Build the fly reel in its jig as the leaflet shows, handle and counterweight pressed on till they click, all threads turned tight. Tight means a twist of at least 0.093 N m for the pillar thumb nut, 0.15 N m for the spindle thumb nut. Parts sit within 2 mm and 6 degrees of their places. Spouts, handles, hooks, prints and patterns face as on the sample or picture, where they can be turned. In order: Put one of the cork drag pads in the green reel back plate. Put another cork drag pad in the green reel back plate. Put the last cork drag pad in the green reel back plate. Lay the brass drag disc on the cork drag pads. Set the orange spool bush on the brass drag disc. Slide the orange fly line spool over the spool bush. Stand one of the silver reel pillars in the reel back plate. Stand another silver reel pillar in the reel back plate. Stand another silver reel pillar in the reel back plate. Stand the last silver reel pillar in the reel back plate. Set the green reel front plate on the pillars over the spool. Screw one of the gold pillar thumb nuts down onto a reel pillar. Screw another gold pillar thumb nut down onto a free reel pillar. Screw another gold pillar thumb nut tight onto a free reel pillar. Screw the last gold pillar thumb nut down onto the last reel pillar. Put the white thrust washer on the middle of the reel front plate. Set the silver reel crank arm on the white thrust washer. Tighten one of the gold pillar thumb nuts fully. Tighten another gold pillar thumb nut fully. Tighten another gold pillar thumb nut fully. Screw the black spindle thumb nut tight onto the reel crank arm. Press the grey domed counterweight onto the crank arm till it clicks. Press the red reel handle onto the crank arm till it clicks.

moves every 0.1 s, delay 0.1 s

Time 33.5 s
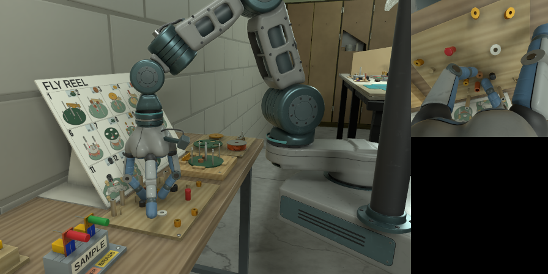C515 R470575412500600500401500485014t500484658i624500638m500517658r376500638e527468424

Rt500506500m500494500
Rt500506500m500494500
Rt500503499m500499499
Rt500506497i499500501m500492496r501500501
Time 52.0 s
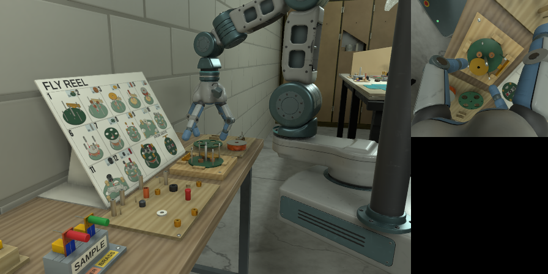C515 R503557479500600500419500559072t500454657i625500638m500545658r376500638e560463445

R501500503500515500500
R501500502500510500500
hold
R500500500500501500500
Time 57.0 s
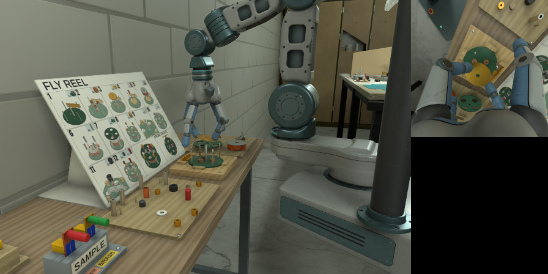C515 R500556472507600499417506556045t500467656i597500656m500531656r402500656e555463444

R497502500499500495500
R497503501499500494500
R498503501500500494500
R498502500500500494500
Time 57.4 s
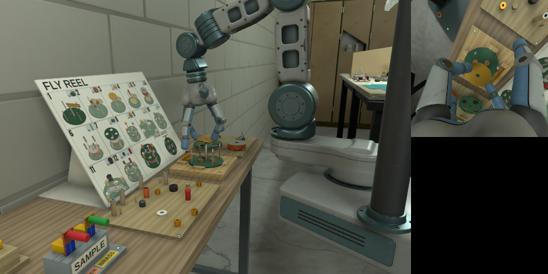C515 R499557473515599498418514556045t500467656i597500656m500531656r402500656e548464446

R499502500500500495500
R499501500
R499500500500500499500
hold
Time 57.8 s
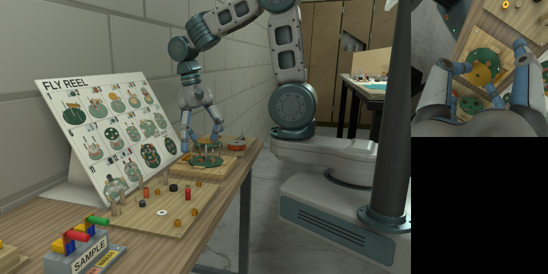C515 R498558473521598498419518556045t500467656i597500656m500531656r402500656e545464447

hold
R501503501
R501505501
R501506501
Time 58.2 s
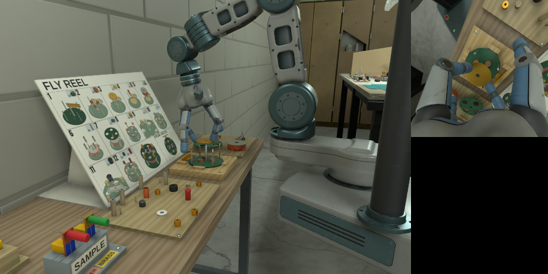C515 R499559473521598498419519556045t500467656i597500656m500531656r402500656e544464448

R500506500
R500506500
R500506500
hold
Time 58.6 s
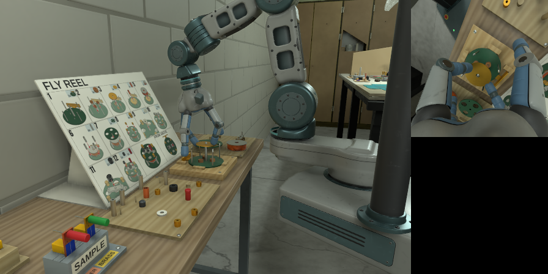C515 R499562473521598498419519556045t500467656i597500656m500531656r402500656e543465448

hold
Rt500505499m500489497
Rt500493504i521500487m500509504r480500488
Rt500492504m500511504
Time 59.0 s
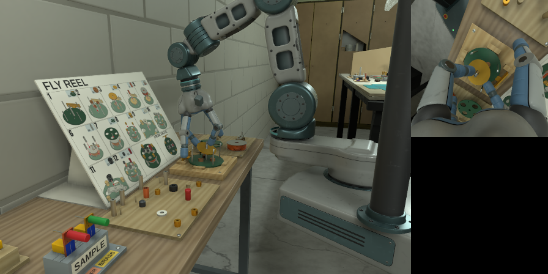C515 R498562473521598498419518556030t500475654i598500656m500524654r402500656e543465448

Ri518500488m500512504r482500488
Ri512500490m500505501r489500492
Ri508500493m500500499r491500493
R500501500m500497499
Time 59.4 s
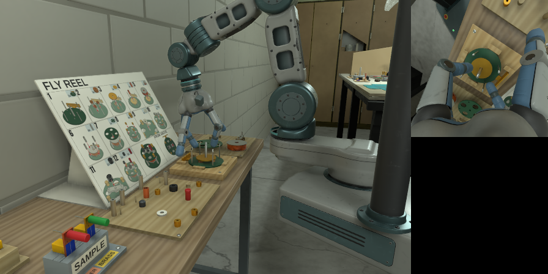C515 R499562473521598498419519556049t500468657i620500642m500536658r381500643e543465448

hold
hold
hold
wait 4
R500498500500501502500
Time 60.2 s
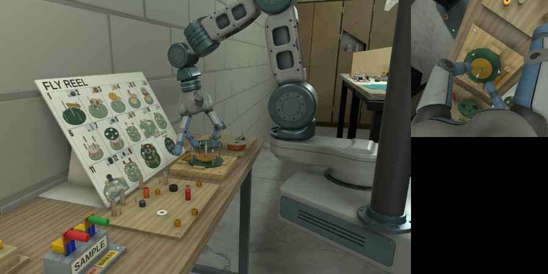C515 R499562473521598498419519556046t500468657i624500638m500533657r376500638e543465448

R501496500500501505500
R501493500501501506500
R501490500501500506500
R500488500501500506500
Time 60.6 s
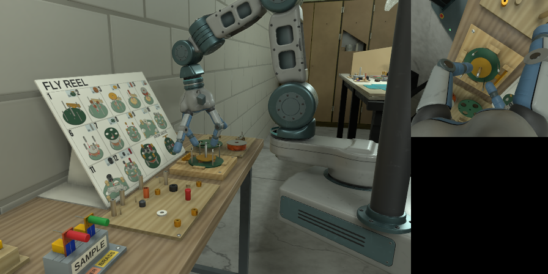C515 R499560473515599499419513557046t500467657i624500638m500533657r376500638e549464446

R501488501500500506500
R501489500500500506500
R501490500501500505500
R500492500501500505500
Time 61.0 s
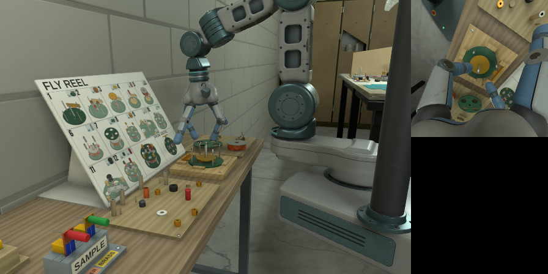C515 R499556473506600499418505557046t500467657i624500638m500533657r376500638e556463444

R500495500500500505500
R500498500500500504500
hold
hold
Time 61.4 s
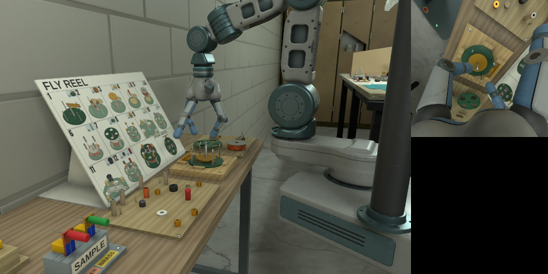C515 R499554473500600500418500557046t500467657i624500638m500533657r376500638e560463443

hold
Rt500499500m500501500
Rt500491503i496500503m500509503r504500503
Rt500471505i487500510m500527505r513500510
Rt500457504i477500516m500548503r523500516
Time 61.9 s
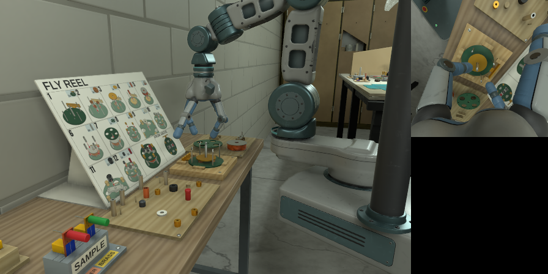C515 R499554473500600500418500557055t500462659i622500640m500537659r378500640e560463443

Rt500457499i474500516m500550498r526500515
Rt500469496m500534496r520500511
Rt500481495m500520495
Rt500489497
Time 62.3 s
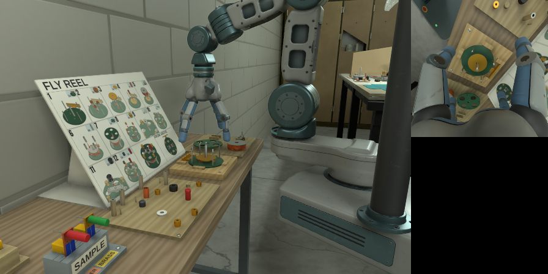C515 R499554473500600500418500557153t500414660i596500656m500587660r404500656e560463443

hold
Rt500504499i493500500m500495499r506500500
R499497498t500512500i487500500m500489500r512500500
R498494495500499500500i488500500m500489500
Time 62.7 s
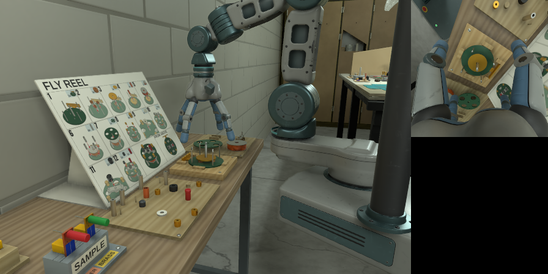C515 R499554473500600500418500557160t500410658i591500658m500590658r409500658e560463443

R494492489500498500500t500511500i488500500m500489500r511500500
R489493482500497500500t500511500i488500500m500489500r511500500
R484496475500496500500t500511500i488500500m500489500r511500500
R482499470500495500500t500511500i489500500m500489500r511500500
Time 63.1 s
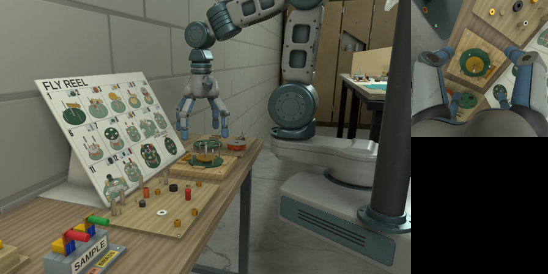C515 R495551467500600500416499554132t500425658i576500658m500576658r423500658e558463440

R481500468500495500500t500511500i489500500m500489500r511500500
R481500468500495500500t500511500i488500500m500489500r511500500
R481500469499495500500t500511500i488500500m500489500r511500500
R481500469499495500500t500511500i488500500m500489500r511500500
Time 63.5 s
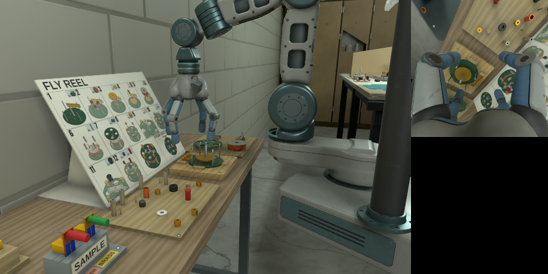C515 R487551454500600501412500548105t500439658i562500658m500563658r436500658e553463437

R481500468500494500500t500512500i488500500m500489500r511500500
R481501468500494500500t500512500i488500500m500488500r511500500
R481502468500495500500t500512500i488500500m500488500r512500500
R481503469500495501500t500513500i488500500m500487500r512500500
